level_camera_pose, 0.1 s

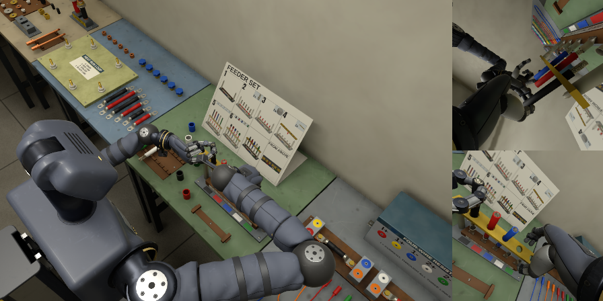R 54 1025 622, 0 100 0, 65 0 76, 50, tips 15 14 124, 24 79 125, 7 79 125, -10 40 66, -21 39 59. L -45 985 750, 97 -7 24, -24 -3 97, 11, tips 15 -33 124, 23 -59 125, 6 -60 125, -10 -43 56, -22 -41 51. Base. Camera 2027, 0 80 60, 100 0 0
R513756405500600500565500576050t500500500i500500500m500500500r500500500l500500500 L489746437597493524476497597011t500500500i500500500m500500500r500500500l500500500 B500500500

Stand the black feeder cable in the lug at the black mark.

Rl500500499 L489751437597493524476498597000t502476490i498513495m500511495l501500501
